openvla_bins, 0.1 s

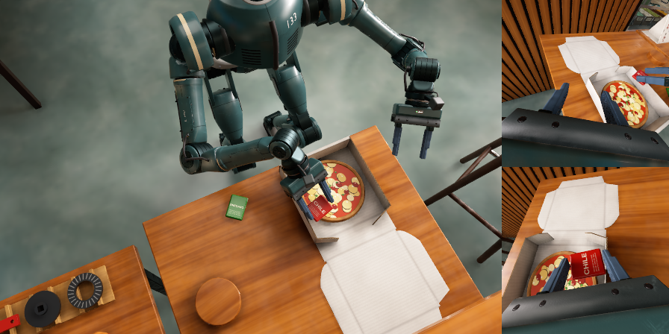R 180 104 1135, 48 77 43, -78 60 -20, 61. L 410 -38 1116, -10 97 21, -99 -12 8, 60. Base. Camera 1189, -3 -38 -92

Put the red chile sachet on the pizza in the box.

141 124 134 128 126 125 138 128 128 128 128 128 128 138 128 128 128
